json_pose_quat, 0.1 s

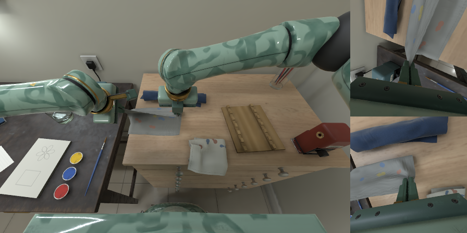R 462 -7 904, 20 0 -98, -1 -100 0, 2. L 465 198 909, 49 1 -87, -87 1 -49, 2. Base. Head 0 55. Camera 173 0 1281, 57 0 -82, 0 -100 0
{"right": {"position": [0.462, -0.007, 0.904], "rotation": [0.002, -0.995, 0.006, -0.099], "gripper": 0.002}, "left": {"position": [0.465, 0.198, 0.909], "rotation": [0.182, -0.683, 0.685, -0.177], "gripper": 0.002}, "base": [0.000, 0.000, 0.000], "head": [0.001, 0.958]}

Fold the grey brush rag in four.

{"right": {"position": [0.452, -0.007, 0.896], "rotation": [0.002, -0.994, 0.002, -0.107], "gripper": 0.003}, "left": {"position": [0.453, 0.198, 0.900], "rotation": [0.191, -0.680, 0.683, -0.186], "gripper": 0.003}}
